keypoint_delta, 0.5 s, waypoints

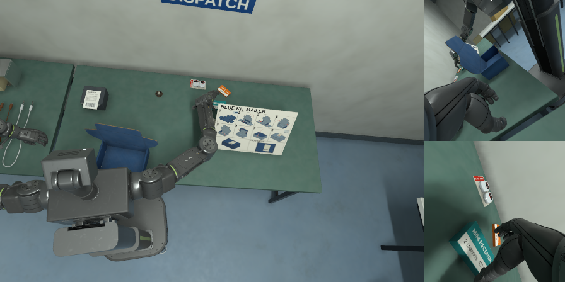R 179 1371 784, 50 87 -1, 2 0 100, 81, tips 13 -9 104, 18 88 105, 3 87 105, -11 88 102, -24 86 87. L -689 1288 445, 1 100 -1, -100 1 -4, 34, tips 12 -16 104, 18 -63 106, 4 -63 105, -10 -62 102, -23 -65 92. Base. Camera 2227, 11 93 36, 99 -12 0

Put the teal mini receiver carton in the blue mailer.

R499540502501499505499499496t500502501i500498501m500498500r500498500l500499501 L500500500495500500504500500t500500500i500499500m500500500r500500500l500500500 B500500500
